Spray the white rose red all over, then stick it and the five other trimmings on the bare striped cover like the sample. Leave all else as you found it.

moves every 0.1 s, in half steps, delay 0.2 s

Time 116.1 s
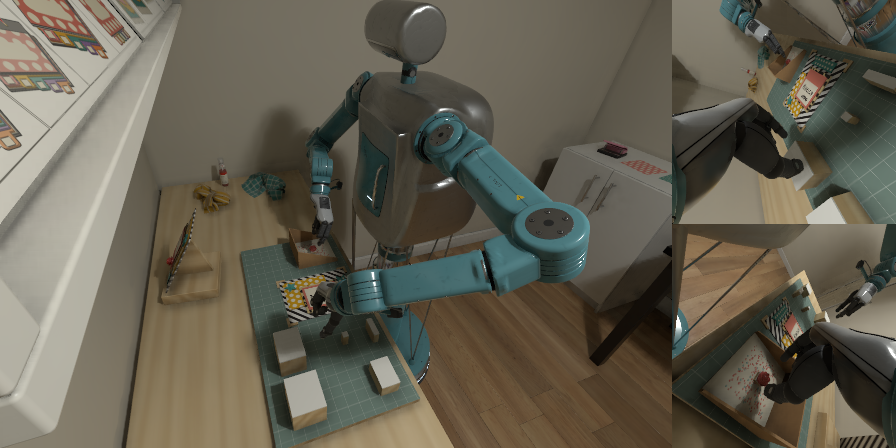C536 R492672462471595490534500406028t515517624i515576626m506544575e492631560 L499654366467594488534500406026t515482625i515425625m507457574e584577344

R489536496e527518496
R491524497e520512498
R494512498e511506499
Re504504501
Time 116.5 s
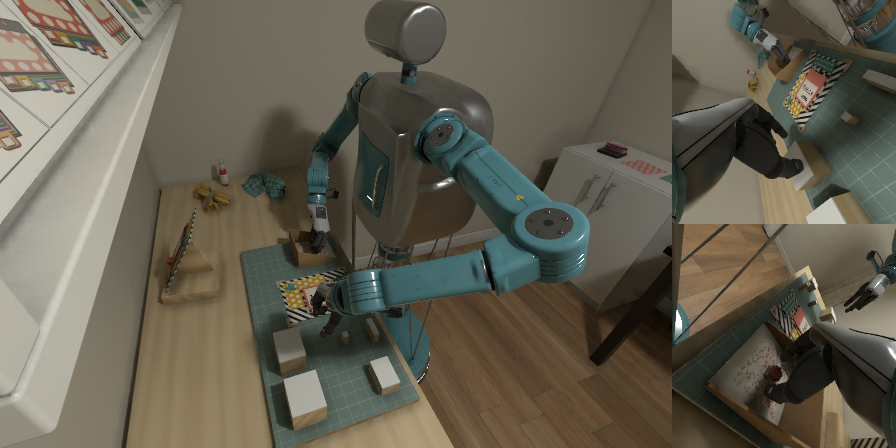C536 R490679461471595490534500406028t515517624i515576626m506544575e496634559 L499654366467594488534500406026t515482625i515425625m507457574e584577344

hold
R500500500
Rt500503500i500497500
Rt500505500i500495500
Ri500494500
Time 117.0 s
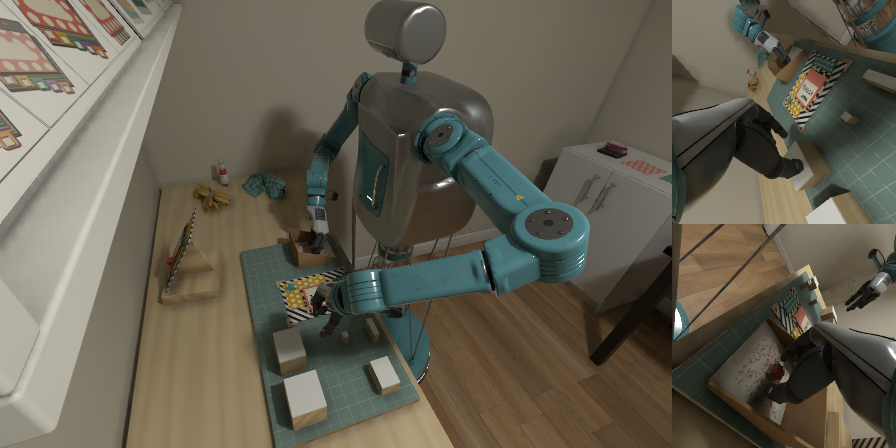C536 R489680461471595490534500406028t515517624i515576626m506544575e498635559 L499654366467594488534500406026t515482625i515425625m507457574e584577344

Rt500504500i500494500
Rt500504500i500494500
Rt500504500i500494500
Rt500504500i500494500
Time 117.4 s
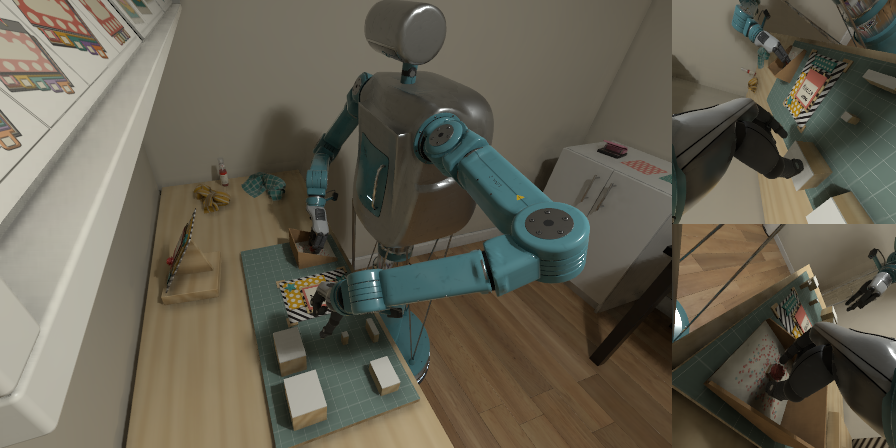C536 R489680461471595490534500406020t515522624i515570626m506544575e498635559 L499654366467594488534500406026t515482625i515425625m507457574e584577344

Rt499504500i500494500
Rt500504500i500499500
Rt500501500i500496499
Rt500504499i501492498m500500498
